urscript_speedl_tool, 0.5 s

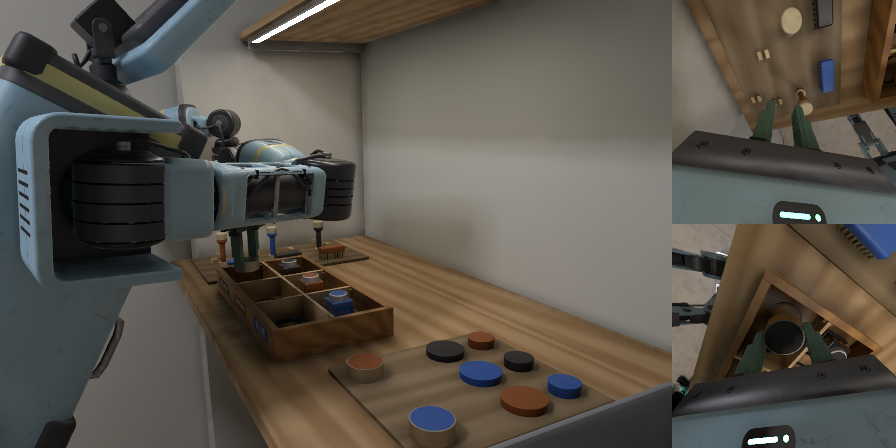R -201 285 1071, 0 100 0, 35 0 94, 50. L -276 203 1299, 0 100 0, -3 0 -100, 24. Base. Camera 358, -1 19 98, 100 4 0

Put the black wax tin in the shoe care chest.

speedl(in_tool([0.001, 0.001, 0.075, 0.00, 0.02, -0.02]), a=5) # right
rq_move(162) # right
speedl(in_tool([0.000, 0.000, 0.000, 0.00, 0.00, 0.00]), a=5) # left
rq_move(199) # left
set_base([0.000, 0.000, 0.000])
